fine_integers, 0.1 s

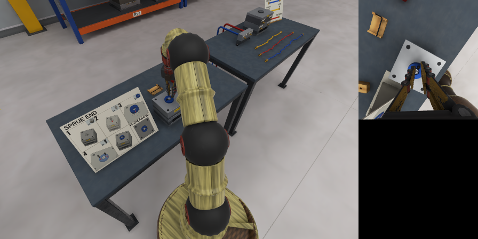R 576 -420 183, 0 0 -100, -91 -41 0, 16. Camera 28 129 909, 41 -46 -79, -75 -66 0
57614,-41998,18255,26392,-17027,87,1637

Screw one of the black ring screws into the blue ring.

57591,-41805,17568,27114,-15862,67,1637
